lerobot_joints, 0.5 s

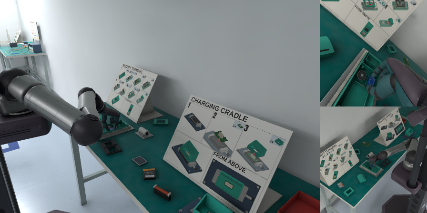R joints 58 108 74 131 30 -78 -108, 436 84 29, 1 -1 -100, 99 12 1, 14, tips 15 26 124, 15 64 125, 7 45 63, -11 43 56, -22 42 51. Torso joints 679. Base. Camera 93 -976 583, 48 80 -37, 86 -51 0
{"j1.pos": 58.0, "j2.pos": 108.4, "j3.pos": 73.7, "j4.pos": 131.1, "j5.pos": 29.9, "j6.pos": -78.0, "j7.pos": -107.7, "grip.pos": 15, "thumb_x.pos": 15.5, "thumb_y.pos": 25.6, "thumb_z.pos": 123.9, "index_x.pos": 15.3, "index_y.pos": 64.2, "index_z.pos": 125.2, "middle_x.pos": 6.5, "middle_y.pos": 45.2, "middle_z.pos": 62.5, "ring_x.pos": -10.6, "ring_y.pos": 42.7, "ring_z.pos": 55.8, "little_x.pos": -22.1, "little_y.pos": 41.9, "little_z.pos": 51.0, "t1.pos": 678.8, "forward.pos": 0.0, "left.pos": 0.0, "turn_left.pos": 0.0}

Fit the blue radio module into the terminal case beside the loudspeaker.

{"j1.pos": 57.9, "j2.pos": 108.1, "j3.pos": 74.2, "j4.pos": 131.4, "j5.pos": 30.4, "j6.pos": -78.3, "j7.pos": -107.7, "grip.pos": 20, "thumb_x.pos": 15.4, "thumb_y.pos": 22.8, "thumb_z.pos": 124.0, "index_x.pos": 15.1, "index_y.pos": 68.3, "index_z.pos": 125.4, "middle_x.pos": 6.5, "middle_y.pos": 44.5, "middle_z.pos": 62.4, "ring_x.pos": -10.8, "ring_y.pos": 42.9, "ring_z.pos": 55.5, "little_x.pos": -21.4, "little_y.pos": 41.0, "little_z.pos": 51.3, "t1.pos": 678.8, "forward.pos": 0.0, "left.pos": -0.1, "turn_left.pos": 0.0}
